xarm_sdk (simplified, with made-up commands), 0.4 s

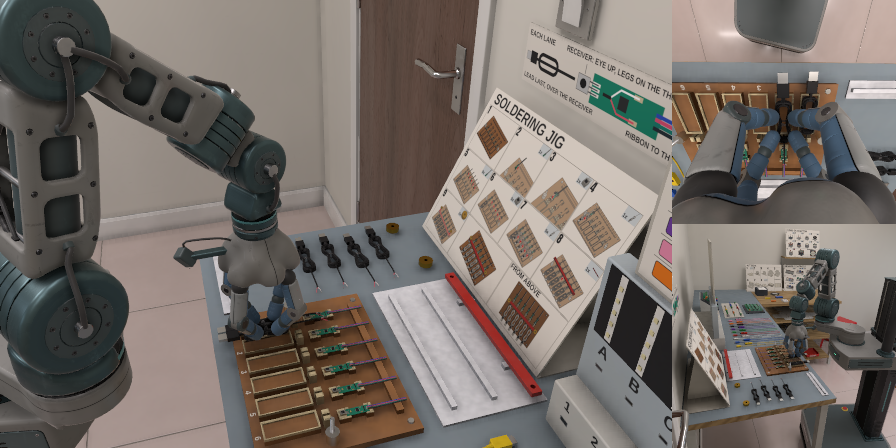R 391 84 865, 0 0 -100, 54 84 0, 25, tips 0 -22 156, 21 0 156, 0 21 156, -21 0 156. Base. Camera 454 -601 1459, 5 84 -53, 100 -7 -2
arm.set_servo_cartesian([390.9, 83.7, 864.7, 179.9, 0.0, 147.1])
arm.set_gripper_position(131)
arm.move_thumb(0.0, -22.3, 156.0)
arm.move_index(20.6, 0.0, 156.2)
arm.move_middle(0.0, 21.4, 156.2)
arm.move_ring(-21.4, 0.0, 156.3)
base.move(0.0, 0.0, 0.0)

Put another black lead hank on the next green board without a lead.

arm.set_servo_cartesian([390.9, 83.9, 858.6, 179.9, 0.1, 146.9])
arm.set_gripper_position(53)
arm.move_thumb(0.0, -15.9, 153.4)
arm.move_index(8.2, 0.0, 150.2)
arm.move_middle(0.0, 9.9, 150.6)
arm.move_ring(-9.1, 0.0, 150.6)
